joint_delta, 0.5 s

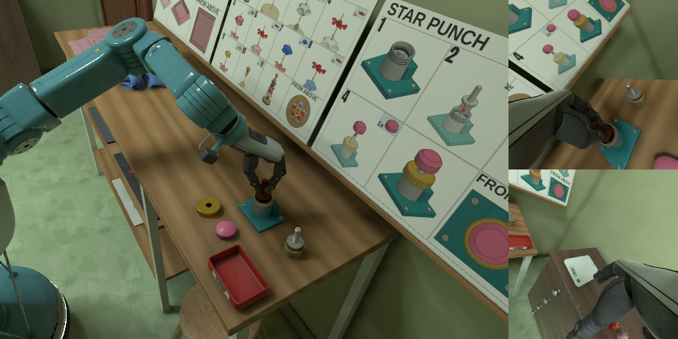R joints 148 11 -65 82 -99 113 -112, 567 -27 273, 0 0 -100, 100 0 0, 96, tips 15 -12 123, 21 106 124, 4 106 125. L joints -9 121 41 96 75 -74 74, 654 464 87, 6 6 -100, -74 -67 -8, 4, tips 15 -36 124, 25 -54 125, 7 -56 125. Torso joints 30. Base. Camera 900 -24 581, -37 67 -64, 84 54 8

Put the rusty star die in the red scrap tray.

L525520514464536476460496t502492497i499504499m499502499 B500500500
